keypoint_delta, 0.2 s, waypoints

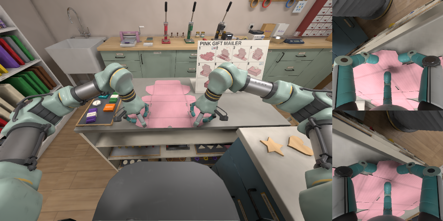R 152 422 349, -19 98 0, -98 -19 -1, 47, tips 0 -35 135, 26 15 133, -26 15 133. L -119 421 345, 19 98 0, -98 19 -1, 46, tips 0 34 135, 26 -15 132, -26 -15 132. Base. Head 0 45. Camera 1293, 0 71 70, 100 0 0

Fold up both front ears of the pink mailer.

R494478490484498500512502500t500512494i499500500m501500500 L517478491517498500489502499t500488495i500500500m500500500 B500499500 E499499
